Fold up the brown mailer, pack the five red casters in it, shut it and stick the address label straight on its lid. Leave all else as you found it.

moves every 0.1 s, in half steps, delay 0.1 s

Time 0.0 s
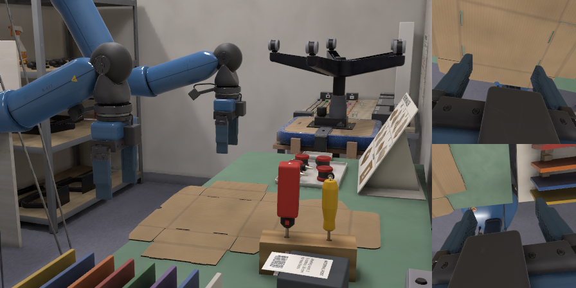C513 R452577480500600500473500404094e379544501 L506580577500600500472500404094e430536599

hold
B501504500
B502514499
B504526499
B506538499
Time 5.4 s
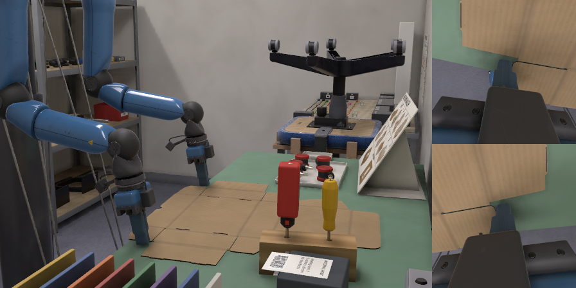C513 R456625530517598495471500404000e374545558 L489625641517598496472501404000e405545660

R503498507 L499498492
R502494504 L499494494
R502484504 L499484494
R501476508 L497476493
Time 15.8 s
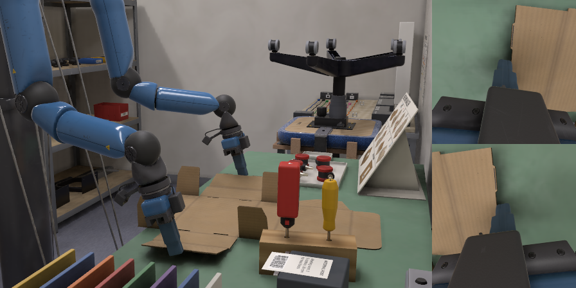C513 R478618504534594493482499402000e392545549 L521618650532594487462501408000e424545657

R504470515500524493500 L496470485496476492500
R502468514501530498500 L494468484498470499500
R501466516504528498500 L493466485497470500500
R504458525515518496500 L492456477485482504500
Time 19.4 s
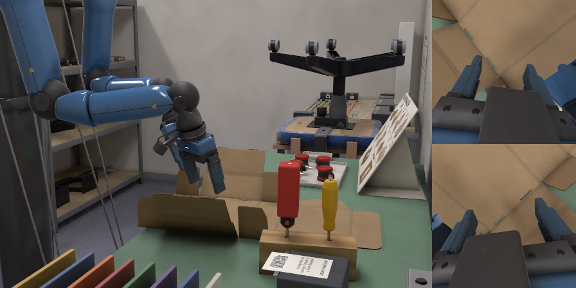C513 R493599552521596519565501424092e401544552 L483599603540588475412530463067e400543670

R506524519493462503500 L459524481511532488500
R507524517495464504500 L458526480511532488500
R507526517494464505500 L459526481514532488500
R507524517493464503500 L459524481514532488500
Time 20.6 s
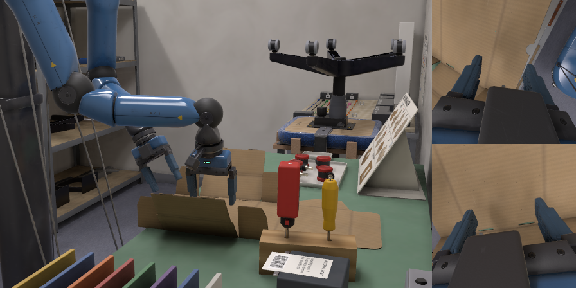C513 R496610560505598517596500472092e415540553 L465610594544585471415549516067e404542680

R500504500 L500504500
R500526500 L500522500
R501548498 L501542498
R500560497 L502560497
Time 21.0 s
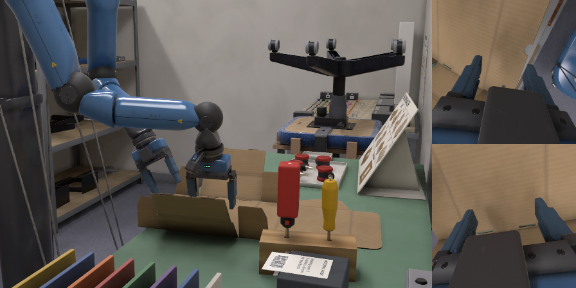C513 R496614560505598517596500472092e415540553 L465614594544585471414549516067e404542680

R502560497 L505568496
R501544498 L515552493
R500524500 L520528492
R497514500500498500500 L519514494
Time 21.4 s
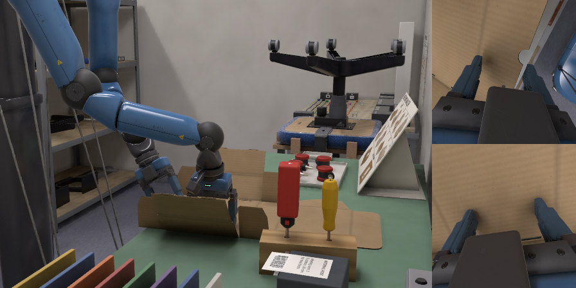C513 R497624559505598517596500472092e419538553 L467626593544585471415549516067e406543674

L518508496500498500500
L513494495
L508482499500500503500
L508468499501502508500
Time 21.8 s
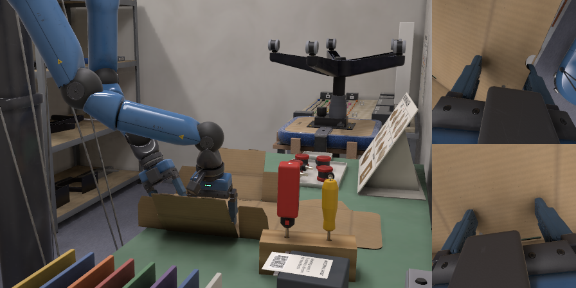C513 R497624559505598517596500472092e420538553 L470626592544585471414549515067e407544671

L512460496506502516500
L520456492507504525500
L531456488508506530500
R494514501500498500500 L542460483507506532500
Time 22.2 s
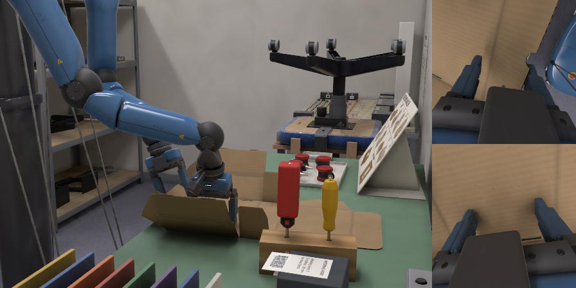C513 R497624559505598517596500472092e420538553 L472618592530592475408535520067e407544669

L549468479508506533500
L552480478510506531500
L551488480508504527460
L531496490504502518460
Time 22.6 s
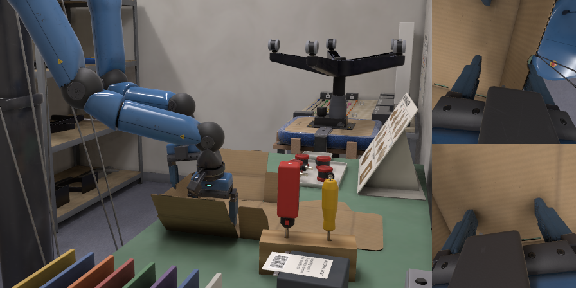C513 R497624559505598517596500472092e420538553 L481612588505598480404510526067e418545655

L508500496503500510460
L492502501501500506500
L489502502501500506460
L488502504501500506460
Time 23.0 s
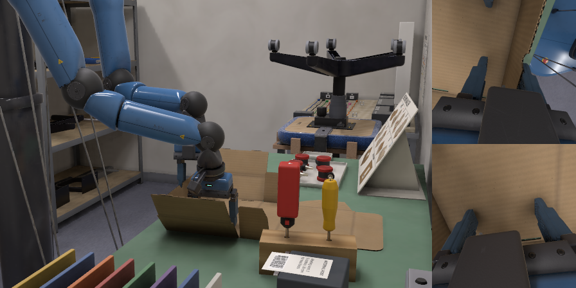C513 R497624559505598517596500472092e420538553 L482612588497598482404502527043e424545650

L488504504501502506464
L490504503501502506500
L493504503502500504500
L493506503502500504500
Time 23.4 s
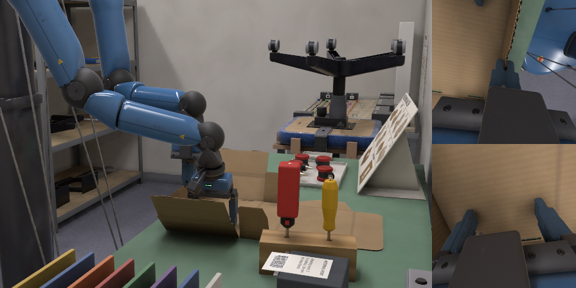C513 R497624559505598517596500472092e420538553 L479612589494598483404499528003e423545651

hold
hold
R496486499
R497454498500500500500
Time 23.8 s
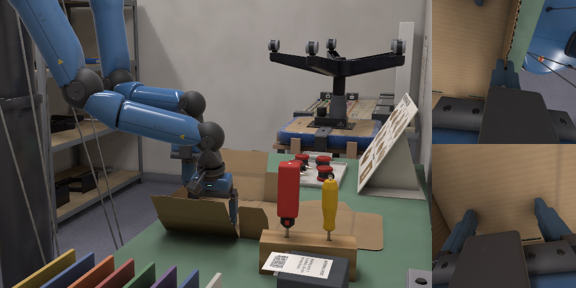C513 R497624559504599517596500472092e420538553 L479612589494598483404499529003e423545651

R509418494500502497500
R516404484
R535420461498502499500 L496508502
R555446436497502498500 L500512500
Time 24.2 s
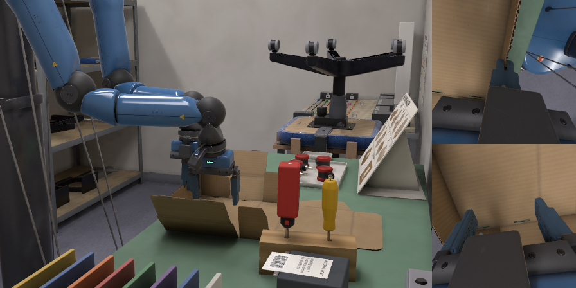C513 R499607556506598516596499471092e416539552 L479612589494598483404499529003e423545651

R568468421496502495500 L503514500501502506500
R573484417495502494500 L504516501
R570498419495502494500 L502518501
R560510430495500497500
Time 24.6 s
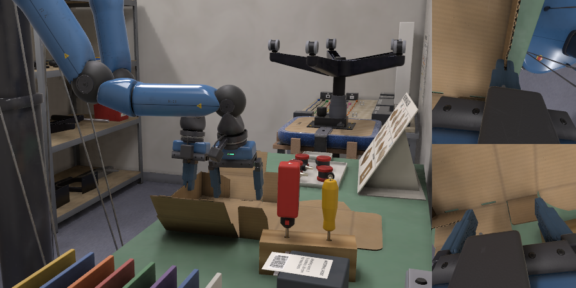C513 R514601539510599513595494470092e428533547 L480612588492598484404497529003e424545650

R536534459497500498500
R514556488
R500558500
R499542502
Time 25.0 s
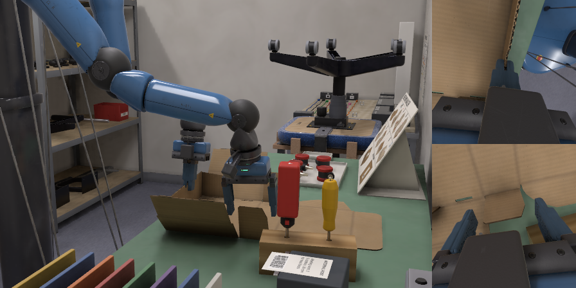C513 R519610532511599511595493470092e439526542 L480612588492598484404497529003e425545649

R493524503
R485508504
R485498504
R489492505500500503500
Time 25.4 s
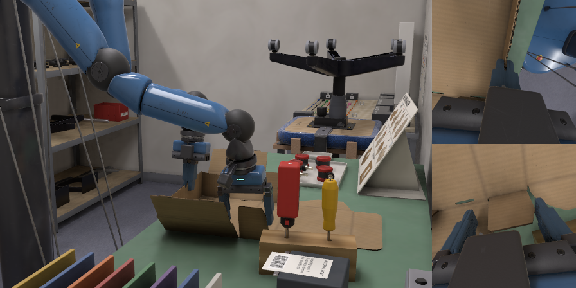C513 R517613533512599511595492470092e439526542 L480612588492598484404497529003e425545649

R489488505
R485486504501500506500
R479480505503498507500
R473478508503498507500
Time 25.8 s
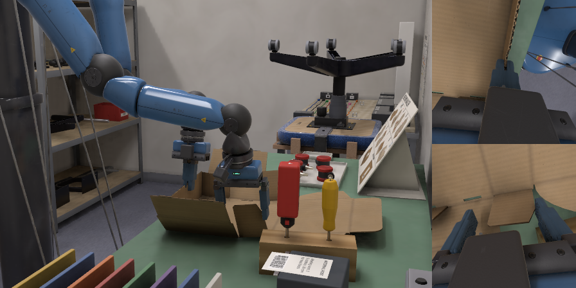C513 R514610534509599512595494470093e434529543 L480612588492598484404497529003e425545649

R466478510
R460480511 L502518501500500500500
R456484513
R452490515501500506500
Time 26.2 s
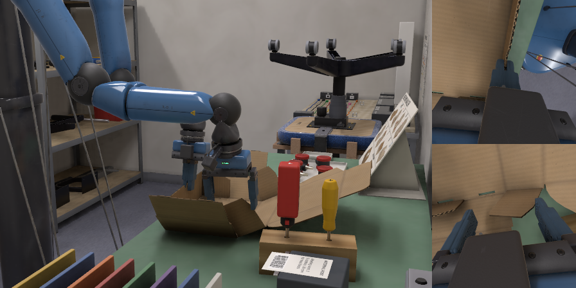C513 R506604536508599512595495470093e424536546 L479612588492598484405497530003e425545650

R453496518500500507500
R455502522496500509500
R458508522496498509500
R462514519497498510500
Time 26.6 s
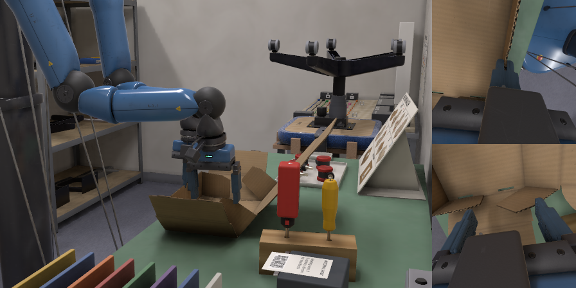C513 R497603540506599510595498470093e417539548 L479612588492598484405497530003e425545649

R470516518499500509500
R477518515497500508500
R484518513
R487518511
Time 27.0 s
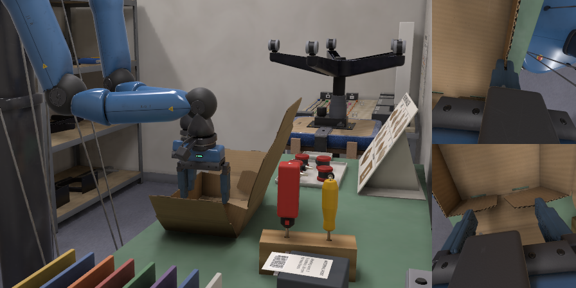C513 R491604544502600507596500470092e411541550 L479612588492598484405497530003e425545649

R494518505501500506500
R499518502
R499520502
R498522499
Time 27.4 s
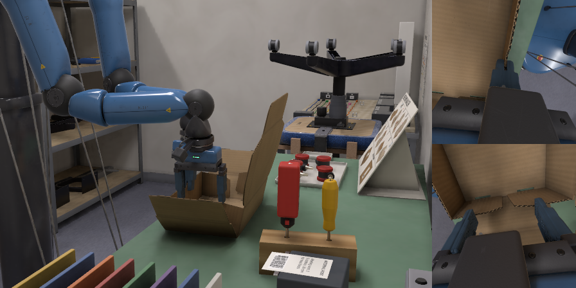C513 R489605545502600507596500470092e410541551 L479612588492598484405498530003e425544649

R501520498
hold
hold
L502518501500500503527
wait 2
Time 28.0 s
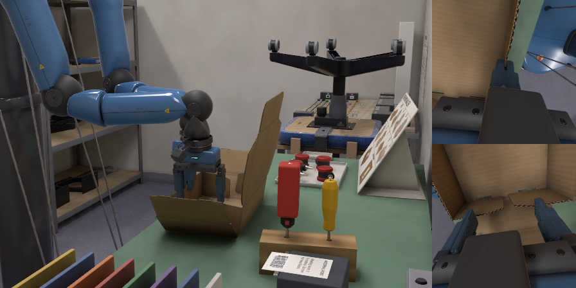C513 R489605545502600507596500471091e409542551 L479612588492598484405498530003e425545649

hold
hold
hold
L502512501
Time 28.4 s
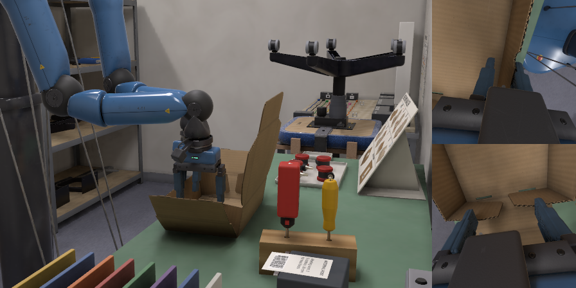C513 R489605545502600507596500471092e410542551 L479612588492598484405497530030e425545649

L502492504
L503466510500500500540
L511436515500496497500
L518420523500492497500
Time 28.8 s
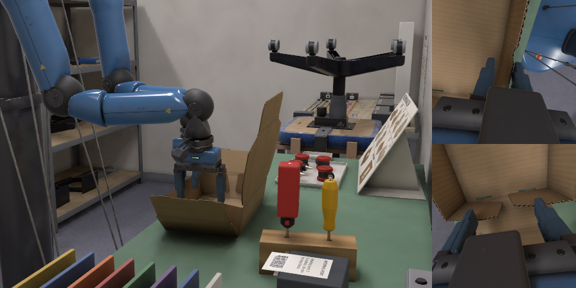C513 R490605545502600507596500471091e410542551 L480607590492598484404497530030e423545651

L534436532500482497500
L552464537501470496500
L561480538500466493500
L563482540501466491500
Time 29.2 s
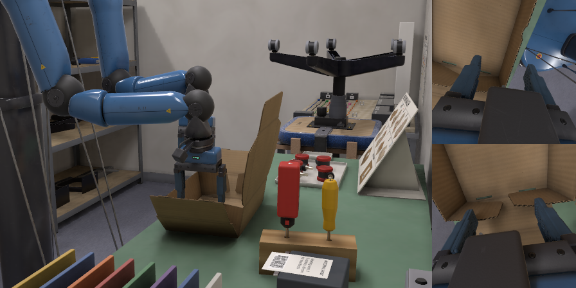C513 R489605545502600507596500471091e410541551 L486595597498598483401500516070e423545652

L563482540501464491500
L563482540501464491500
L563482540501466491500
L563482540500466490500
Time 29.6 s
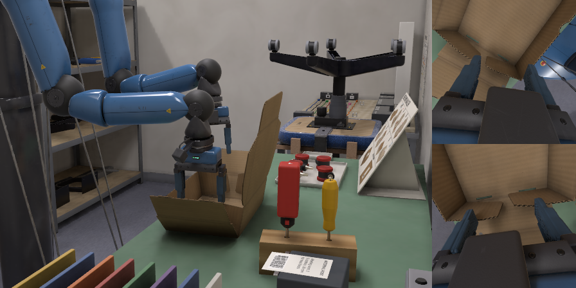C513 R489605545502600507596501471091e410541551 L501590607510598484401508486070e426545652

L561484541499464492500
L561484541500464493500
L559482542501466491500
L553484543499466492500
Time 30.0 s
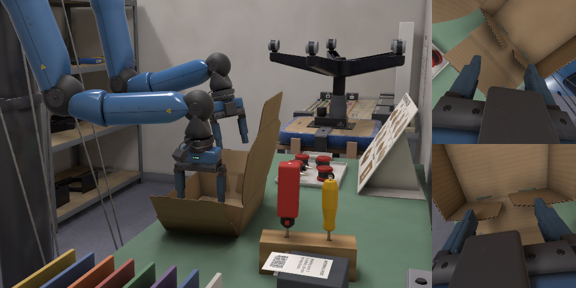C513 R489605545502600507596501471091e410541551 L514585616521597487410514460070e430544652

L545490547497464493500
L535496552495464494500
L522502555491466496500
L514506559490468497500
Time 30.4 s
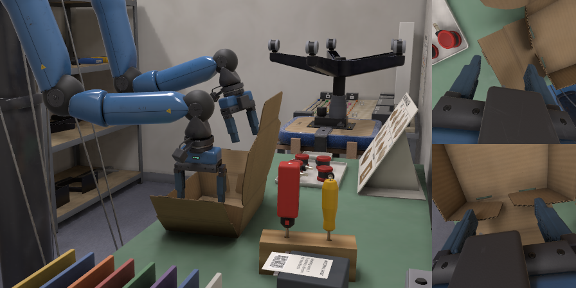C513 R489605545502600507596501471091e410541551 L522583626528596490422516439070e431544653

L512506560490468497500
L509506560488466496500
L509508560487466498500
L510514559487466498500
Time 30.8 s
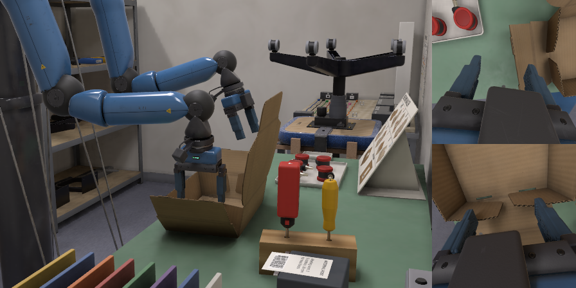C513 R489605545502600507596501471091e410541551 L524584640533594489441511420070e428544656

L506538546488468499500
L502566528490472500500
L500574514492476501500
L497568505494482501500
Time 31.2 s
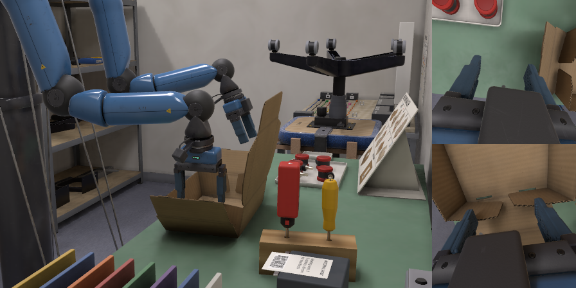C513 R489605545502600507596501471091e410541551 L525592650536593488462503407070e425545657

L498544499497490500500
L501516498
hold
hold
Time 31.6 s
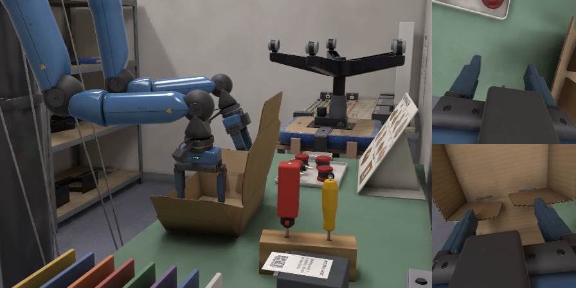C513 R489605545502600507596501471091e410541551 L524601651537592488471500404070e423545657

hold
hold
L505502496
L508504496
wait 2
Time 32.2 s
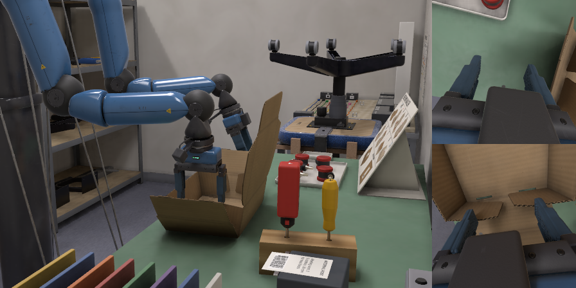C513 R489605545502600507596501471091e410541551 L525602651537592489470500404070e424545657

R500520497500500503486 L502502494
L498502479502500501500
R501522498 L493500461500500503500
R501522498 L488488445495500504500
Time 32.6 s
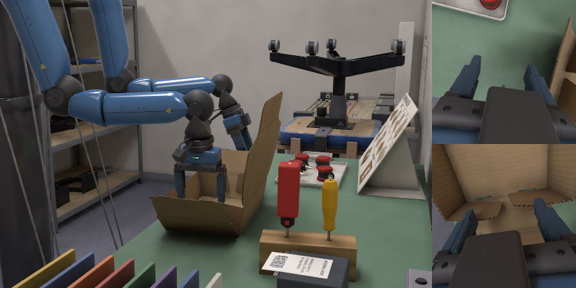C513 R490605545502600507596500471090e410542551 L524602649536592489470500404070e423545657

R501516498500502500500 L484476432488502504500
R501518498 L481478427484502506500
R500518497500500500500 L481478427481500506500
L480482424479500505500
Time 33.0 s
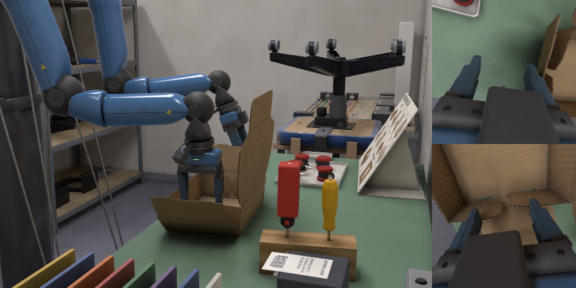C513 R490606545502600507595500470077e410541551 L520597635534592482470492405070e422545657

R498518499 L481490423478500507500
L482498426475500507500
L483506431477500505500
L484514442483500503500
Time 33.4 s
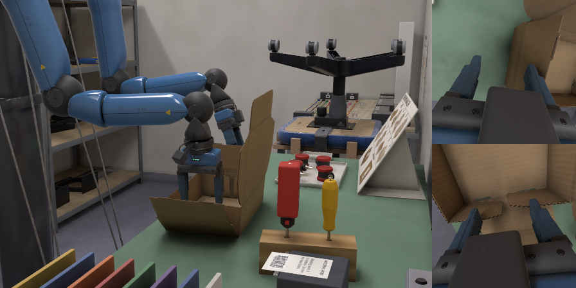C513 R490606545503600507596499471076e410542551 L515595617529589465471473408070e420545656

L489520453489500502500
L490526459493500500500
L491528461497500498497
L492534467500500497500
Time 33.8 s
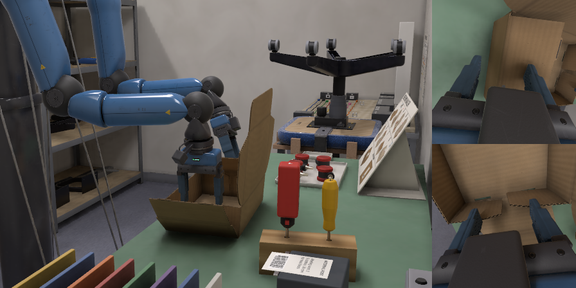C513 R490606545503600506596499471077e410542551 L512599608529586458472466410069e419545656

L494538471502500497500
L495542477506500495500
L496544482512498494491
L499548492520498492500
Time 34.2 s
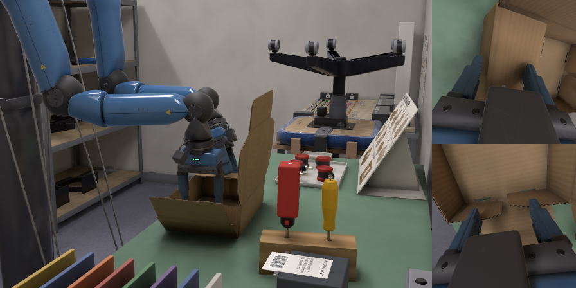C513 R490606545503600507596499471077e410542551 L510607602533586461471470409060e418545656

L502552501527500490500
L508550513531500488500
R498518499 L511544523533500489500
L513534524529500491500
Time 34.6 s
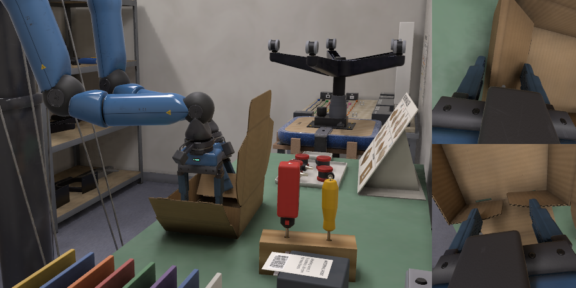C513 R490607545502600507596500471076e410542551 L511617603541589479470491405057e420545654

L512524521522500493500
L508514513512500496500
hold
hold
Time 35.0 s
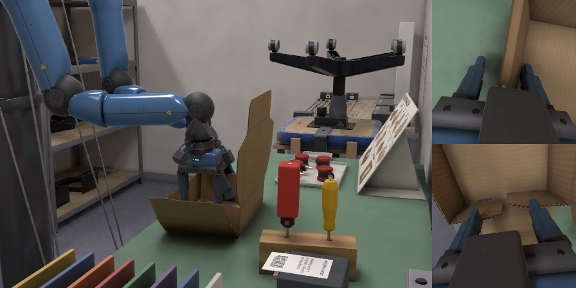C513 R490607545502600507596500471076e410541551 L512621607545589490470505405058e422545653

L502502501502500501460
L502502501502500501460
L502502501502500501460
hold
L505502503503500500460
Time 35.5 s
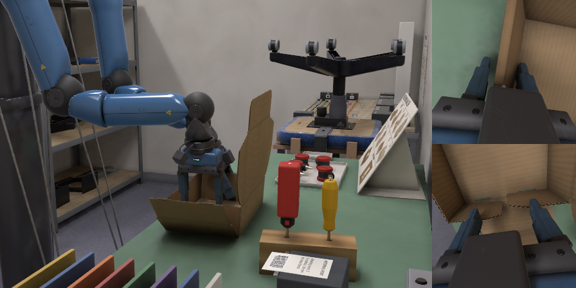C513 R490606545503600507596500470077e410541551 L512621606544589490470505405037e422545653

L505504506503500500490
L505508503507498497490
L503504502506498499490
L502504501503500500490
